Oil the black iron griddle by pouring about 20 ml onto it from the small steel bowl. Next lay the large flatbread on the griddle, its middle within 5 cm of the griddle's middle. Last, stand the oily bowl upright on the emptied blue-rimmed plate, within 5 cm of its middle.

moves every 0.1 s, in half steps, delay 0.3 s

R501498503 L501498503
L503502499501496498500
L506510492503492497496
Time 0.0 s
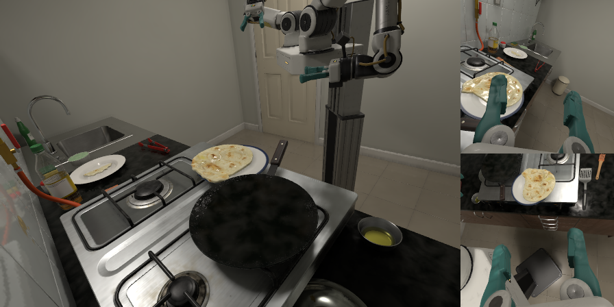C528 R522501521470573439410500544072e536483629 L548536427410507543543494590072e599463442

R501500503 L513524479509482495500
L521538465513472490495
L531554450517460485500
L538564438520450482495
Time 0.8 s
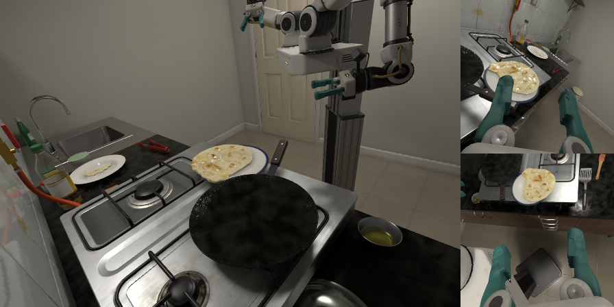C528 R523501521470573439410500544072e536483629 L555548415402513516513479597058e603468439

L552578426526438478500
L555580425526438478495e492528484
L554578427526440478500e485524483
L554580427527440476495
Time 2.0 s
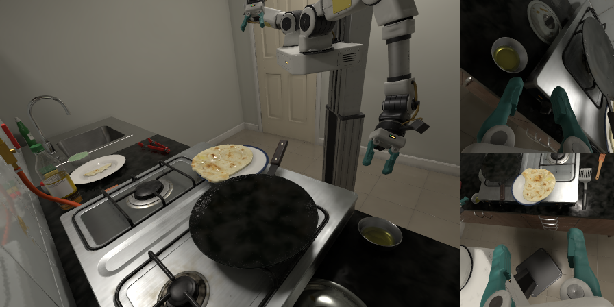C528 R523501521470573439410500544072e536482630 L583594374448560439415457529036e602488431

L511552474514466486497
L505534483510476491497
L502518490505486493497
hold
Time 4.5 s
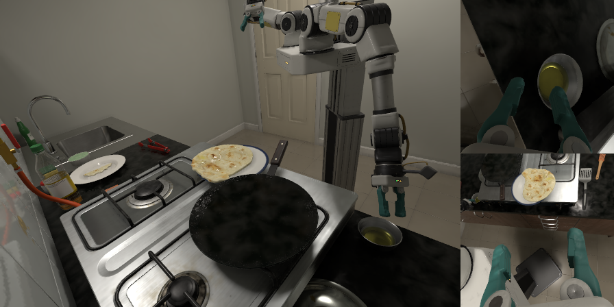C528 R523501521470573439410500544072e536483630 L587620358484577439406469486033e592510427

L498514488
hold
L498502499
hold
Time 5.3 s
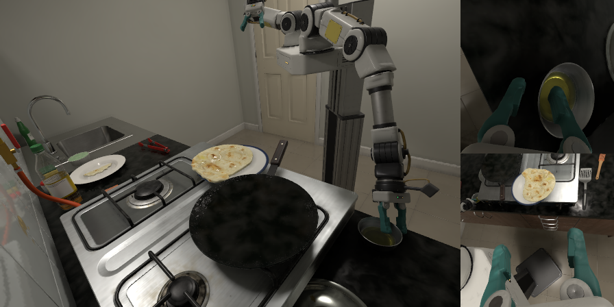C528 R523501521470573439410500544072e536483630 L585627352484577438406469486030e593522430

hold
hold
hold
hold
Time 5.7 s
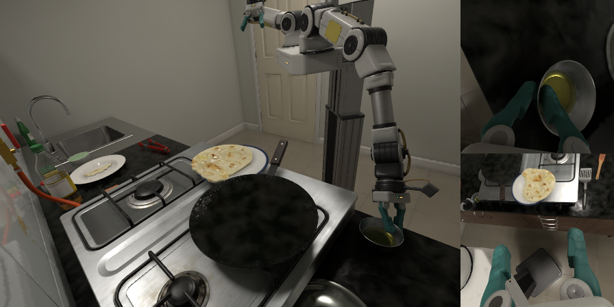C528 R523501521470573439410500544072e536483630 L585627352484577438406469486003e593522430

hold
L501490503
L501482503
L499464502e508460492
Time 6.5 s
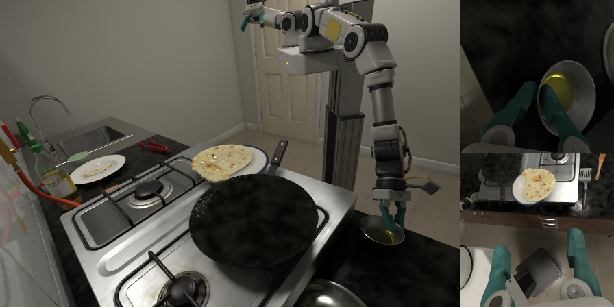C528 R523501521470573439410500544072e536483630 L585624352484577438406469486003e593519429

L479386498499508497500
L465386496499510497500
L448394496501512498500
L427410494501512498500
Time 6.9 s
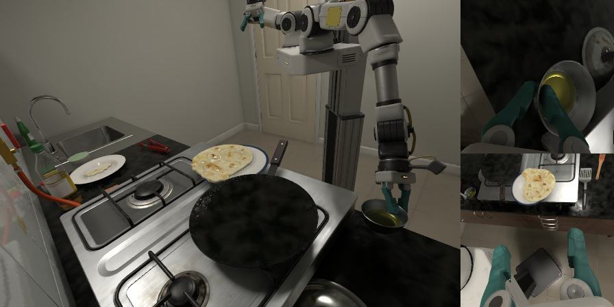C528 R523501521470573439410500544072e536483630 L584608352484577438405471488003e592502427

L412424492499514497500
L402444492498516495500
L398460490497516492500
L398476490495516487500
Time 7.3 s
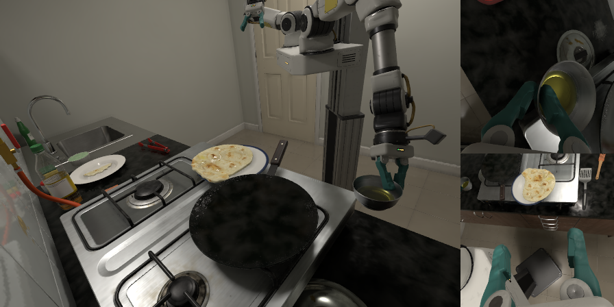C528 R523501521470573439410500544072e536483630 L576589351481577439404472495003e589485429

L401486489490516483500
L404492493489514478500
L406494492486514475500
L410496493486512475500
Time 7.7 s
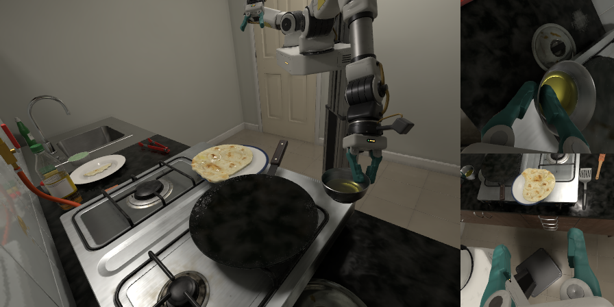C528 R523501521470573439410500544072e536483630 L557581349479577440403477505003e577481430

L412496492486514475500
L425496493489510478500
L440496495490508483500
L460496499492506488500
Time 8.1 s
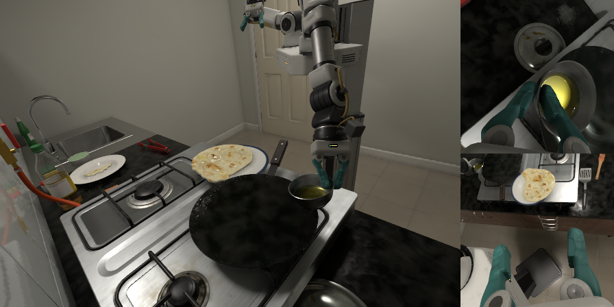C528 R522501521470573439410500544072e536483630 L539581347484575436402493516003e556484433

L474496500495506491500
R503498503 L487496501
hold
hold
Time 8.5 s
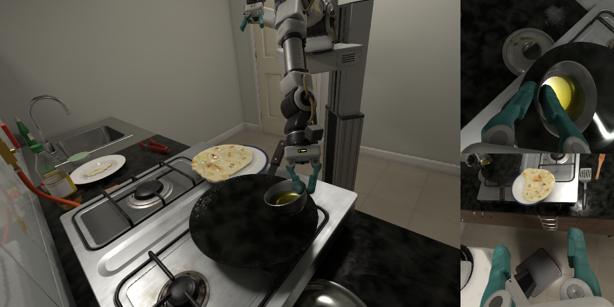C528 R522501521470573439410500544072e536483630 L527580345490573433403506522002e545490438

hold
hold
hold
L506498502
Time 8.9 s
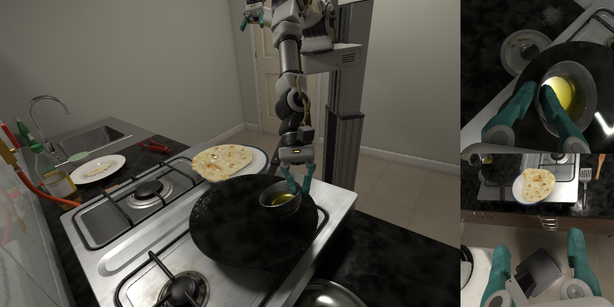C528 R522501522470573439410500544072e536483630 L524580345490573432403509523002e544491438

hold
hold
hold
hold
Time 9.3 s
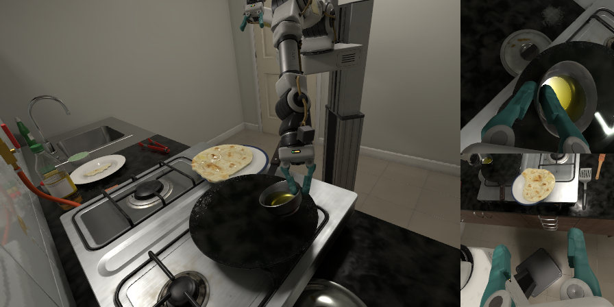C528 R522501522470573439410500544072e536483630 L525580345490573432403509523002e544491438

hold
hold
hold
hold
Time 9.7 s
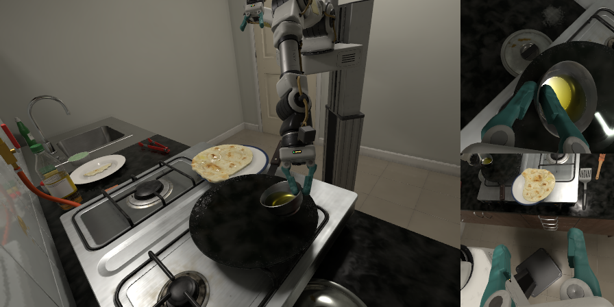C528 R522501521470573439410500544072e536483630 L525581345490573432403509523002e544491438

hold
L501494503497500497500
L501490503495500491500
L497484503492502484500
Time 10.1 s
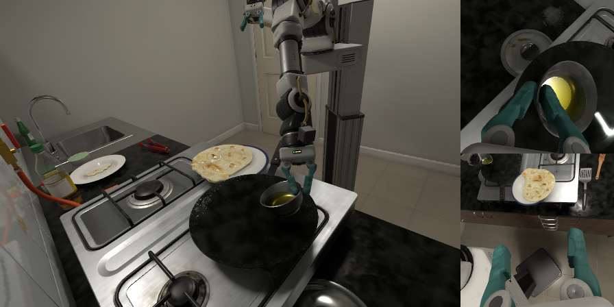C528 R522501521470573439410500544072e536483630 L525581345490573432403509523002e544491438

L497478503488502476500
L492474503484502470500
L493474506482502469500
L491474507482502469500
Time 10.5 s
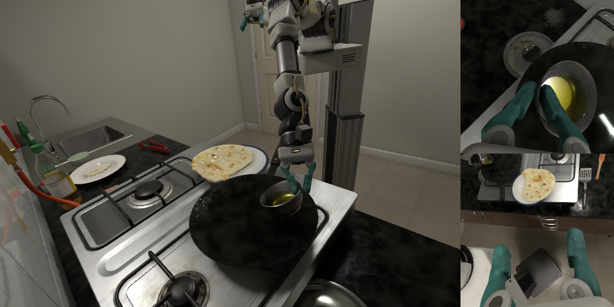C528 R522501521470573439410500544072e536483630 L525580345494571430404514523002e541492440

L492474508482500471500
L491474507482500471500
L492476508483500473500e466538540
L492480508486500477500
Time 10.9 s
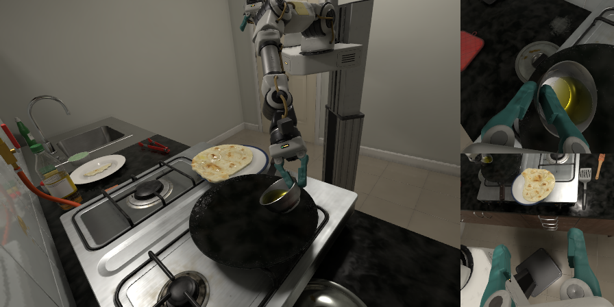C528 R522501522470573439410500544072e536483630 L523575345506564424409535523002e531496448

L492482508487498479500
L495486507489498485500
L498490506493500491500
hold
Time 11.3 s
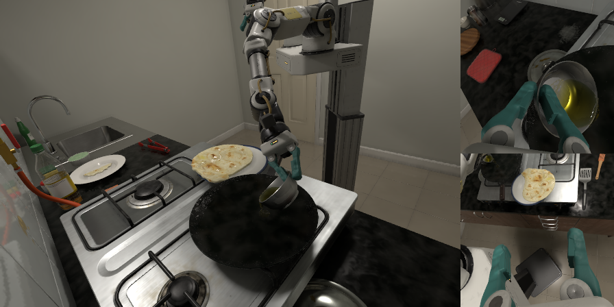C528 R522501521470573439410500544072e536483630 L521571346516554418417552518002e525502455

L501496503499500497500
hold
hold
hold
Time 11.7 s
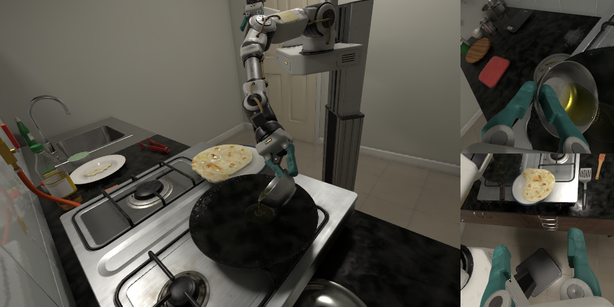C528 R522501522470573439410500544072e536483630 L520570347520549415421559515002e524505458

hold
hold
hold
L506498502502500505500
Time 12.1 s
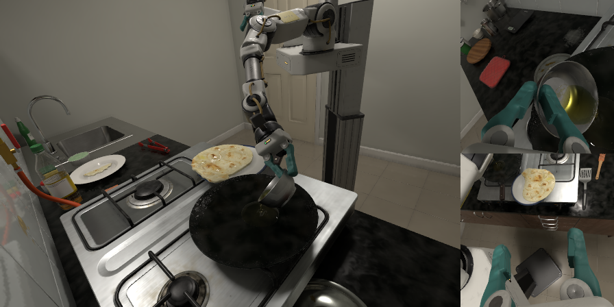C528 R522501521470573439410500544072e536483630 L520570347521549415421560515002e524505458

L506502500505500509500
L512510498510500517500
L512514496515500526500
L516518493519500534500
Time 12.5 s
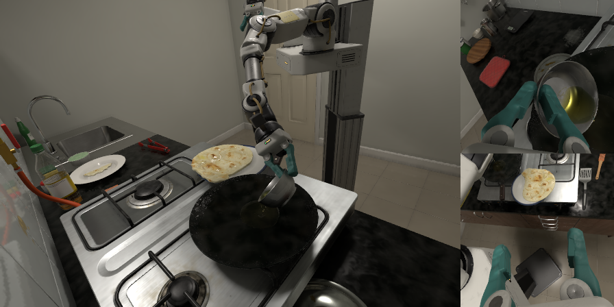C528 R522501522470573439410500544072e536483630 L520570347520549415421559515002e524505457

L516518493522500537500
L515520495521500539500
L512518496521502539500
L512518498522502537500
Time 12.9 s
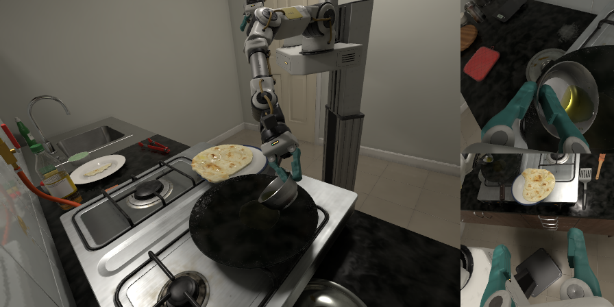C528 R522501522470573439410500544072e536483630 L522573346513558420413546520002e527500453

L509514499520502534500
L507508499516502528500
L503504499511502520500
L502500501506500511500
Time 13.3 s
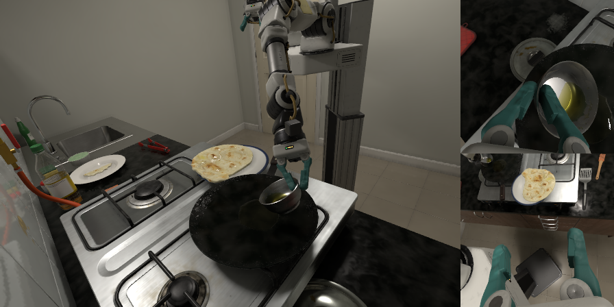C528 R522501522470573439410500544072e536483630 L524578345497570429405521524002e538493442

hold
hold
hold
hold
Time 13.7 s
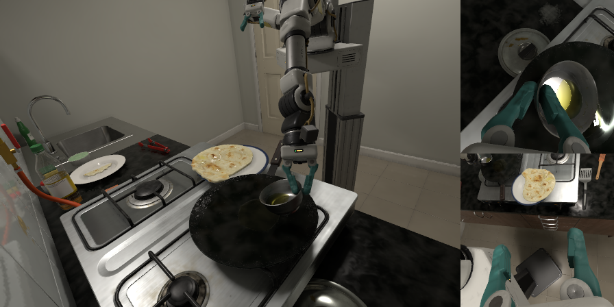C528 R522501521470573439410500544072e536483630 L525580344487575435403505526002e549490435

hold
hold
hold
hold
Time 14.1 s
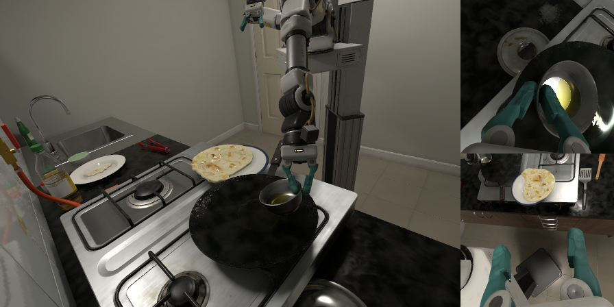C528 R522501522470573439410500544072e536483630 L525580344487575435403505525002e549489435

hold
hold
hold
hold
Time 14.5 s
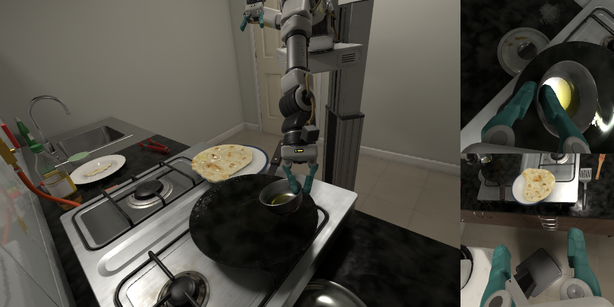C528 R522501521470573439410500544072e536483630 L525580344487575435403505525002e549490435

hold
hold
hold
L514496503500500504500
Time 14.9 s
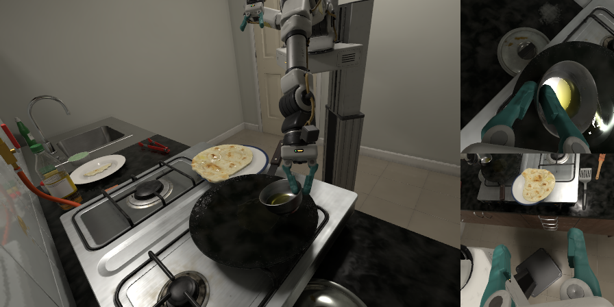C528 R522501521470573439410500544072e536483630 L525580344487575435403505525002e549490435

L528496505503498508500
L551498508505494513500
L572498508508490518500
L592502512511488522500
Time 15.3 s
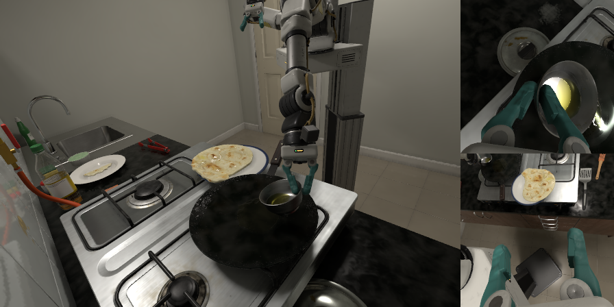C528 R522501521470573439410500544072e536483630 L525580344486575435403504525002e549489435

L605500513513486527500
L613502514513486527500
L618504514510486523500
L620512513507484516500
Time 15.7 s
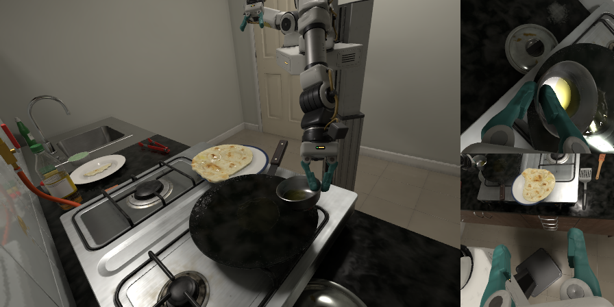C528 R522501521470573439410500544072e536483630 L537580346482576437402493520002e560485432

L621522515504484510500
L617538516502482505500e576524499
L609550514501484503500e555534497
L592570512500486500500e540554493
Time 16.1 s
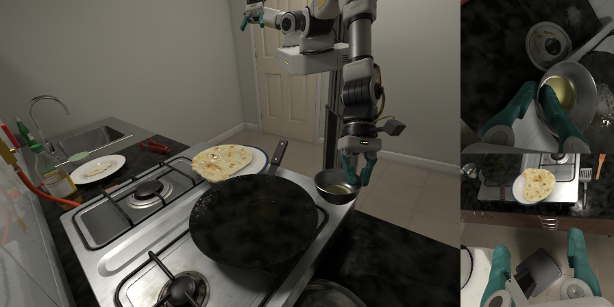C528 R523501521470573439410500544072e536483630 L558581348477577440403478510002e582482429

L574584509500488500500e526572489
L553598509
L533600505500494500500
L516600504
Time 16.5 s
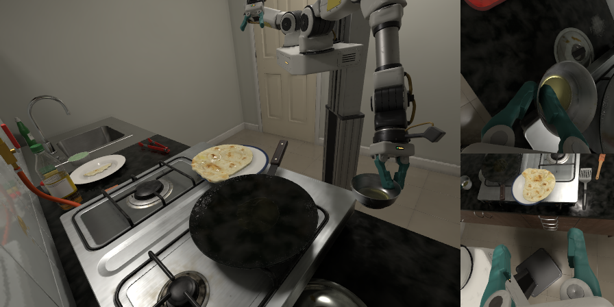C528 R523501522470573439410500544072e536483630 L578591350481577439403476500002e594488429

L505594504
L500578504498500499500
L498564504
L499544502
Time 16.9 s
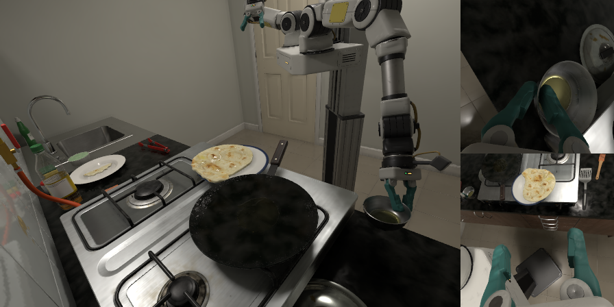C528 R523501521470573439410500544072e536483630 L586610351483577439403475495002e597505428

L499532502
L500518500
L499510502
hold
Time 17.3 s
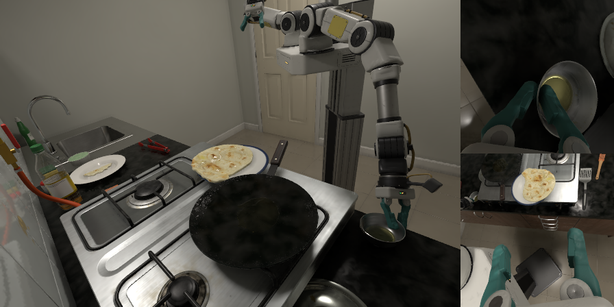C528 R522501522470573439410500544072e536483630 L586623351484577439403476495002e597520430

hold
hold
hold
hold
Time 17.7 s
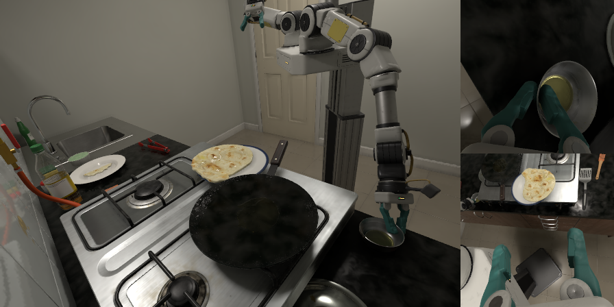C528 R523501522470573439410500544072e536483630 L586626351484577438403476495002e597524431

L497496501
hold
hold
hold
